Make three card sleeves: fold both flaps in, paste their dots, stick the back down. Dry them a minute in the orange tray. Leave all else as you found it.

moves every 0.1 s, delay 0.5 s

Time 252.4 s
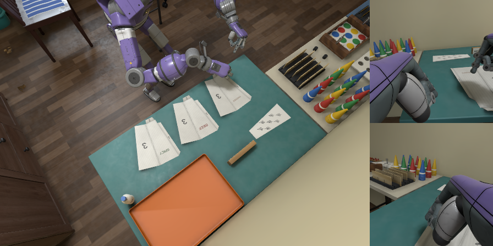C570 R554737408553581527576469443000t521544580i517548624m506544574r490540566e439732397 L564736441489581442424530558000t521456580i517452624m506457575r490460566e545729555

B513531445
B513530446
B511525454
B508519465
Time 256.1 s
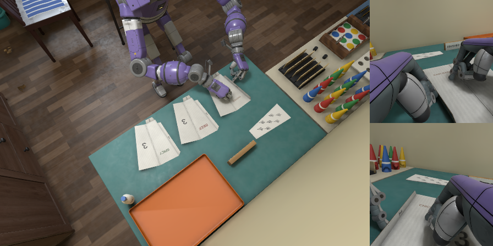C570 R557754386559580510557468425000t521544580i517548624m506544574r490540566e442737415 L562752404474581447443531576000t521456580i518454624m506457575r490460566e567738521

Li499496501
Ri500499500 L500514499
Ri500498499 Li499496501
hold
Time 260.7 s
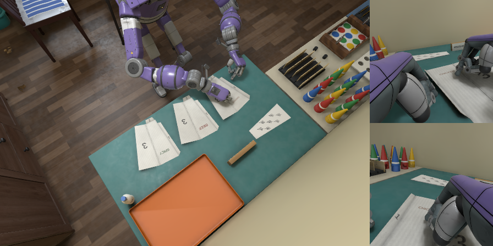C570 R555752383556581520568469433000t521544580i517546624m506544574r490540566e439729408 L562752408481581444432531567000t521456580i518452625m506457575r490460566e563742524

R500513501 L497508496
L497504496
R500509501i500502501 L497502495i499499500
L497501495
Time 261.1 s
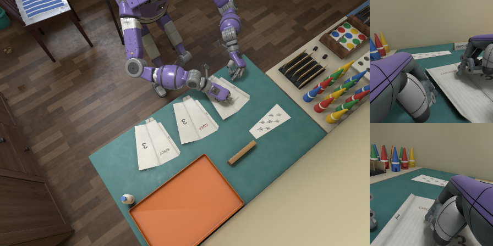C570 R555753383556581520568469433000t521544580i517546624m506544574r490540566e439729408 L562752407482581444432531567000t521456580i518452625m506457575r490460566e562742523

Ri499503501 L496499495
Ri499503501 L497497495i499498501
L497496494i499497501
L496496494i500499501
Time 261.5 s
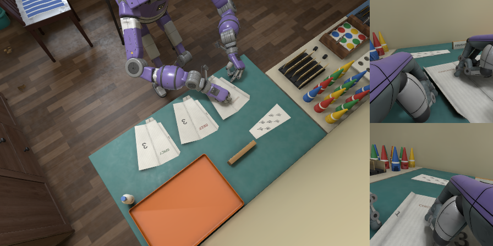C570 R555754383557580519567468433000t521544580i518546624m506544574r490540566e439730408 L561754406482580444432531567000t521456580i517452625m506457575r490460566e561743522

Ri499503501 L496498493i500504499
L496499493
Ri499504501 L494501493
L493505493i500503499
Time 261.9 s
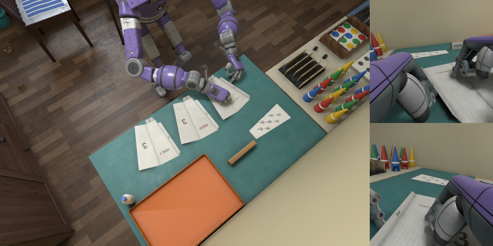C570 R555754383557580519567468433000t521544580i517547624m506544574r490540566e439730408 L559753404482581444432531567000t521456580i517449625m506457575r490460566e560744520

L496513494
Ri499505502 L499519497i500502499
L500517499
L499517500
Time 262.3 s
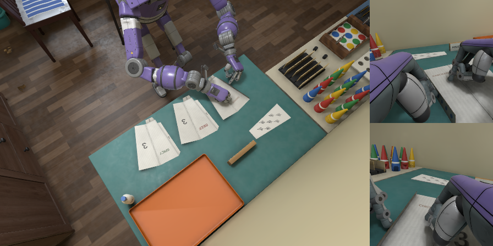C570 R555754383557580519567468433000t521544580i517547624m506544574r490540566e439730408 L557752402482581444432531567000t521456580i517452625m506457575r490460566e559744517

Li500503499
Ri499502501 Li500502499
Li500503499
Li500501500
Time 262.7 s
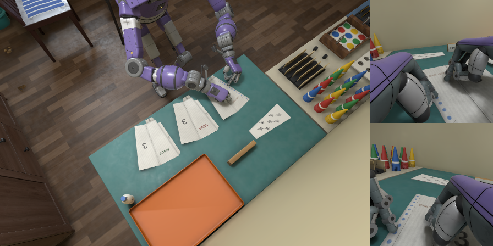C570 R555754383557580519567468433000t521544580i517548625m506544574r490540566e439730409 L556753400482579442433533566000t521456580i517453624m506457575r490460566e557745516

Ri499503501 Li500502499
Li500500499
Li500499500
Li500501500
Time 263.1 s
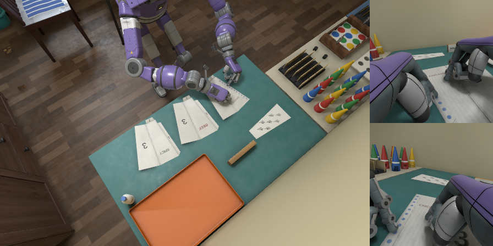C570 R555754383557580519567468433000t521544580i517548625m506544574r490540566e439730409 L556753400482579442433533566000t521456580i517453624m506457575r490460566e557745517

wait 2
R502501499 L499505499i499499500
R503494498 L498493500503501499500
R503493498 L492487504504509490500e516487500
R501494500i500499500 L485482511505518480500
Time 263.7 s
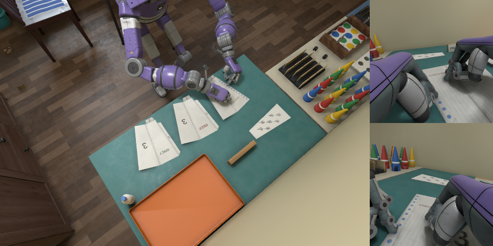C570 R555754383557580519567468433000t521544580i517548625m506544574r490540566e439730409 L556754400482579442433533566000t521456580i518454624m506457575r490460566e557745517

Ri500498499 L480485516506524474500i500501500
Ri500498499 L477489517506526472500
Ri500499500 L471494518506526472500i500500501
L464496520506526471500
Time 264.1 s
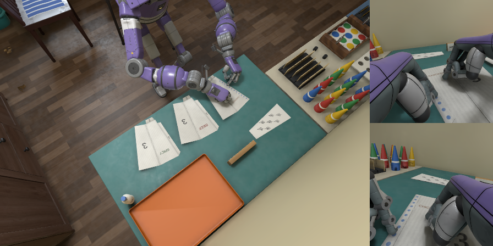C570 R555752382556581520568469433000t521544580i517551625m506544574r490540566e439729408 L555751401484582445437534570000t521456580i517453624m506457575r490460566e560743516

L460499521506526471500
L461502519506526472500e511482492
L468509512506526472500
L478515504506524475500
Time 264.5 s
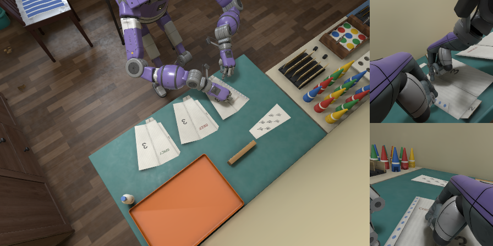C570 R555752383556581520568469433000t521544580i517549625m506544574r490540566e439729408 L546747408501590455482544588000t521456580i517453624m506457575r490460566e570734519

L488512500504515484500
L496505499502506494500
hold
hold
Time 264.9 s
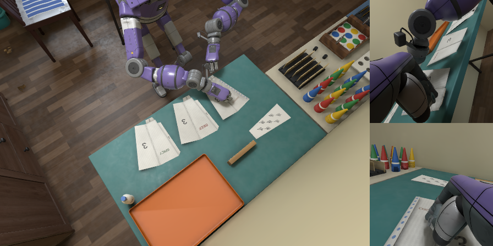C570 R555752383556581520568469433000t521544580i517548625m506544574r490540566e439729408 L531747416523588458533533588000t521456580i517453624m506457575r490460566e574727515

R500508501 L503505497
R499515502 L506511494
R499513502 L506510494
R499509501 L504504496
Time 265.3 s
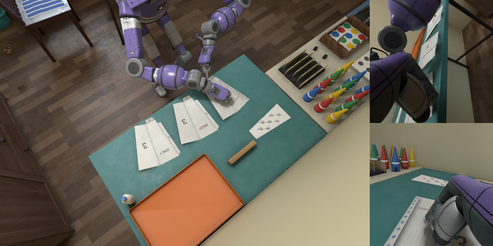C570 R555752383556581520568469433000t521544580i517548625m506544574r490540566e439729408 L528751416530586458549524584000t521456580i517453624m506457575r490460566e574725513

Ri500499500 L504501497
R500509500 L505500496
L506498495i499497501
Ri500499500 L506496495
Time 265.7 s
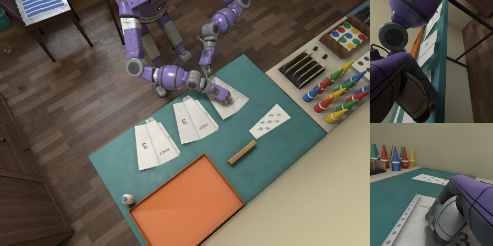C570 R555754383557580519567468433000t521544580i517549625m506544574r490540566e439730409 L530753414530586458549524584000t521456580i517453624m506457575r490460566e574726513

L505495495
L506497494
L507498493
L507499493
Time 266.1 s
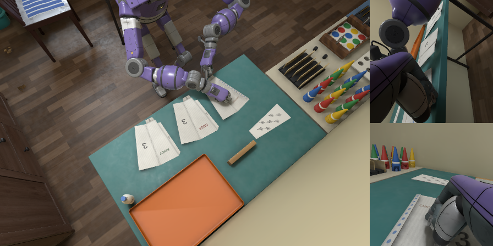C570 R555754383557580519567468433000t521544580i517548625m506544574r490540566e439730409 L531753413530586458549524584000t521456580i517453624m506457575r490460566e574725512

L508501493
L507505493
Ri500499500 L504513495
L501519498
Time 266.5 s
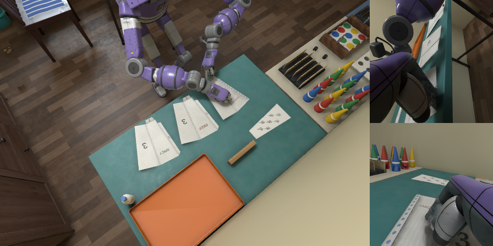C570 R555754383557580519567468433000t521544580i517548625m506544574r490540566e439730409 L533751411530586458549524584000t521456580i517452625m506457575r490460566e575724511

L501517500
L501517501
hold
hold
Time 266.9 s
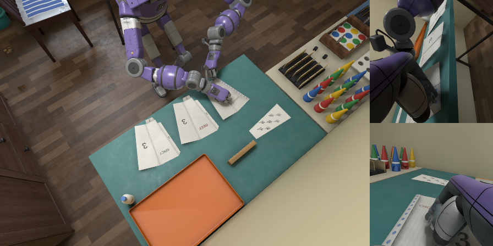C570 R555754383557580519567468433000t521544580i517548625m506544574r490540566e439730409 L536753408530585457549525584000t521456580i517452624m506457575r490460566e575724511

Ri500498499
hold
Li500498501
hold
hold
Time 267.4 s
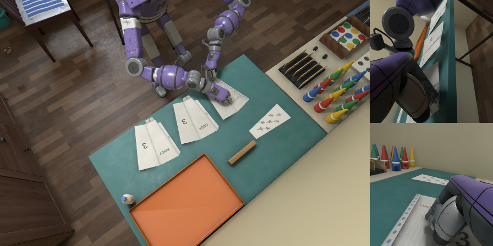C570 R555754383557580519567468433000t521544580i517548624m506544574r490540566e439730409 L536753408530584456549526583000t521456580i517453624m506457575r490460566e575725511

R499496500 L501502500i499497501
R496484500 L503489501503498502500e506490497
R486472500i500499500 L508482502499491510500e505495504
R474468503 L513480505496482520500i500501500
R467468503i500502501 L518484507495477526500
R468472503i500503501 L520487507494475528500
R480483502500499500500 L521489507494474528500
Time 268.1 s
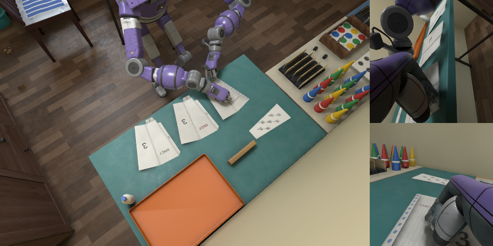C570 R554751383556581520568469433000t521544580i518545624m506544574r490540566e438729408 L537752408529586458548525584000t521456580i517451625m506457575r490460566e576723511

L521489507494474528500
L521489507494474528500
L520490508494474529500
L519490508494474528500e488514508
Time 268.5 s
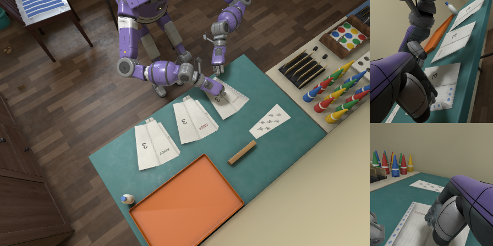C570 R542738384556581519568469433000t521544580i518547624m506544574r490540566e427725405 L543744411511590458509541591000t521456580i517452625m506457575r490460566e575727518

L519491508495476526500
L512494505497484517500
L504498501
hold
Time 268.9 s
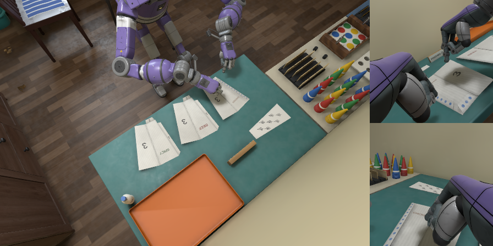C570 R541737384556581520568469434000t521544580i518547624m506544574r490540566e425724405 L551740414491587451458541581000t521456580i517452625m506457575r490460566e570735524

hold
hold
B501496498
B502490495
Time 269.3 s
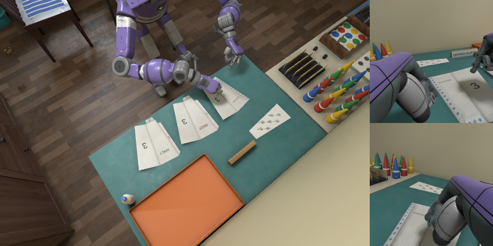C570 R541737384556581520568469434000t521544580i518547624m506544574r490540566e425724405 L555737416481581444432530566000t521456580i517452625m506457575r490460566e567738525

B503483490
B505478486
B506472483
B507468482
B507465480
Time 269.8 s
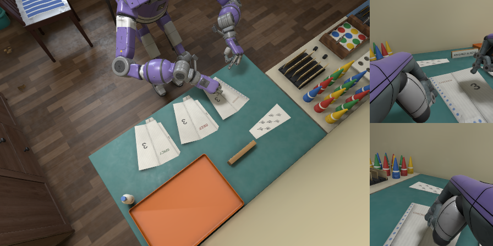C570 R540737384556581519568469434000t521544580i518547624m506544574r490540566e423724404 L555737415482581444432531567000t521456580i517452625m506457575r490460566e566738523

B507465479
B507465479
B506467480
B506470482
